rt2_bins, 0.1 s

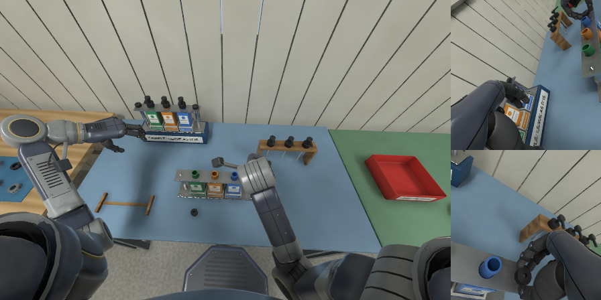R 395 -67 139, 0 0 -100, 96 -27 0, 21, tips 6 25 124, 24 58 124, 3 64 126, -10 42 57, -22 41 51. L 450 349 226, 32 -11 -94, -51 81 -27, 71, tips 15 -4 124, 24 -89 126, 6 -90 126, -10 -41 66, -22 -39 60. Base. Camera 107 7 662, 60 3 -80, 5 -100 0

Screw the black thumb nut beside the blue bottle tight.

0 128 128 140 128 128 128 173 130 124 128 129 134 128 129 133 128 128 128 130 128 127 130 128 128 128 128 128 128 67 128 128 128 128 128 128 128 128 128 128 128 128 128 128 128 128 128 128
